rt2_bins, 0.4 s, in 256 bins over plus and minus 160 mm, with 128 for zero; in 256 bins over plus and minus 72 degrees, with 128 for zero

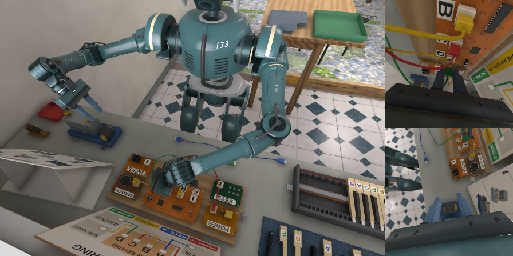R 425 -341 219, 0 50 -87, 100 0 0, 38. L 553 -53 76, -2 -57 -82, 100 -1 -2, 19. Base. Camera 768 203 770, -56 -24 -79, -34 94 -5

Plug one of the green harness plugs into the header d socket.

0 128 128 128 128 128 128 167 128 128 123 128 129 129 234 128 128 128
